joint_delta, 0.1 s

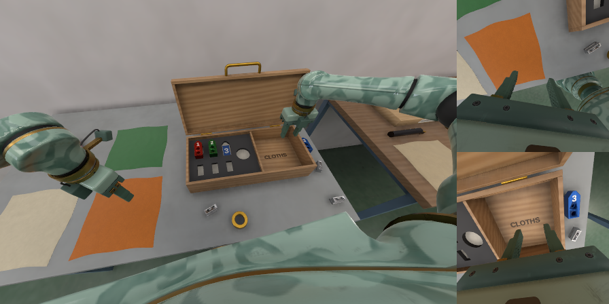R joints 89 61 -101 96 111 -88 66, 466 -363 134, 1 0 -100, -8 -100 0, 44. L joints 113 57 -118 134 -118 88 -167, 338 230 202, 0 0 -100, -58 -81 0, 60. Torso joints 387. Base. Head -14 54. Camera 120 -18 593, 56 -14 -81, -25 -97 0

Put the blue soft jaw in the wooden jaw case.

R487542513465508504420500 B500500500
